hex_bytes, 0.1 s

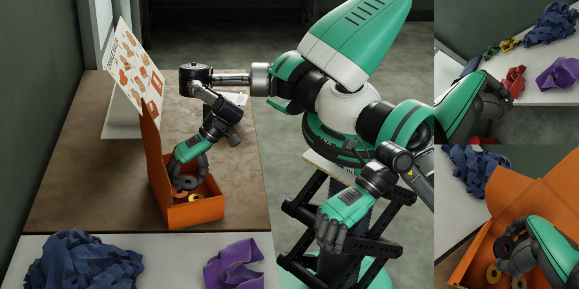R -70 903 1170, -4 100 -2, -95 -4 -32, 46, tips 15 17 124, 22 77 126, 4 79 125, -13 71 121, -27 73 109. L 229 807 849, -15 99 -8, 85 17 50, 0, tips 15 -44 124, 21 -54 126, 4 -50 125, -12 -51 122, -28 -53 109. Base. Camera 1011, 0 56 83, 100 -1 0

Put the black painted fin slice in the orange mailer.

7FB80E8BE800800800ACE800800800800800800800800800800800800800800800800800800800800800FFF800800800800800800800800800800800800800800800800800800
